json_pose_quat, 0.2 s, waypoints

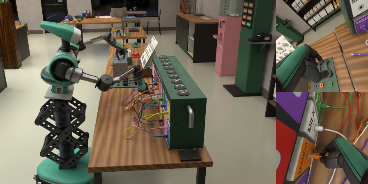R 662 -4 60, 57 34 -75, -19 -84 -52, 0, tips 9 48 122, 16 57 126, 6 45 63, -10 43 56, -22 42 51. L 468 328 266, 1 1 -100, -98 -18 -1, 13, tips 15 -27 124, 15 -67 126, 7 -44 74, -10 -40 66, -21 -39 59. Base. Camera 309 -2095 875, 12 93 -36, 99 -13 -2
{"right": {"position": [0.662, -0.004, 0.060], "rotation": [0.232, -0.920, 0.168, -0.268], "gripper": 0.000, "thumb": [0.009, 0.048, 0.122], "index": [0.016, 0.057, 0.126], "middle": [0.006, 0.045, 0.063], "ring": [-0.010, 0.043, 0.056], "little": [-0.022, 0.042, 0.051]}, "left": {"position": [0.468, 0.328, 0.266], "rotation": [0.005, -0.768, 0.641, -0.001], "gripper": 0.013, "thumb": [0.015, -0.027, 0.124], "index": [0.015, -0.067, 0.126], "middle": [0.007, -0.044, 0.074], "ring": [-0.010, -0.040, 0.066], "little": [-0.021, -0.039, 0.059]}, "base": [0.000, 0.000, 0.000]}

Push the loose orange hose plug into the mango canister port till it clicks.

{"right": {"position": [0.679, -0.007, 0.067], "rotation": [0.236, -0.916, 0.164, -0.280], "thumb": [0.018, 0.068, 0.112], "index": [0.021, 0.028, 0.113], "middle": [0.006, 0.045, 0.064], "little": [-0.021, 0.041, 0.051]}, "left": {"position": [0.472, 0.328, 0.264], "rotation": [0.004, -0.768, 0.641, 0.001], "index": [0.015, -0.067, 0.125], "ring": [-0.010, -0.040, 0.065]}}
